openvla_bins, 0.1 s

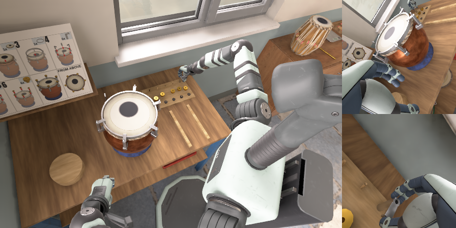R 71 -234 1304, -14 54 83, -46 -78 43, 33, tips 13 13 105, 20 59 106, 5 59 106, -8 33 55. L -193 252 635, -10 54 84, 9 84 -53, 43, tips 13 -12 105, 20 -67 105, 5 -67 105, -8 -34 55. Base. Camera 1012, 13 -54 -83

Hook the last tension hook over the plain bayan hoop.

128 126 125 128 128 128 51 128 130 127 128 128 128 128 127 128 128 128 127 128 128 128 128 128 128 136 128 128 128 128 128 128 128 128 128 128 128 128 128 128 128
